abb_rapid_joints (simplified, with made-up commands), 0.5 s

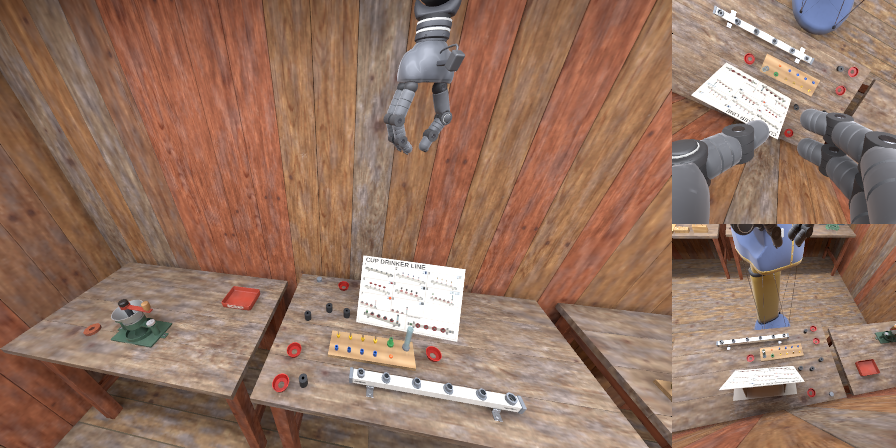R joints -14 147 39 104 -84 55 46, 615 -320 796, 0 0 -100, 0 100 0, 28, tips 0 -26 177, 15 24 178, -15 24 178. Torso joints 894. Base. Camera 143 -28 886, 85 -20 -49, -23 -97 0
MoveAbsJ [-14.3,147.0,39.3,104.2,-83.7,55.3,45.7], v10, fine, tool0;
g_MoveTo 27.7;
Set_thumb [0.0,-25.8,176.7];
Set_index [15.2,24.4,177.9];
Set_middle [-15.2,24.4,177.9];
Set_torso [894.1];
Set_base [0.0,0.0,0.0];

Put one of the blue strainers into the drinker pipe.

MoveAbsJ [-14.3,147.0,39.1,104.1,-83.8,55.2,45.4], v200, fine, tool0;
g_MoveTo 28.1;
Set_thumb [0.0,-26.1,176.8];
Set_index [15.2,24.8,178.0];
Set_middle [-15.2,24.8,178.0];
Set_base [39.3,146.0,-6.1];
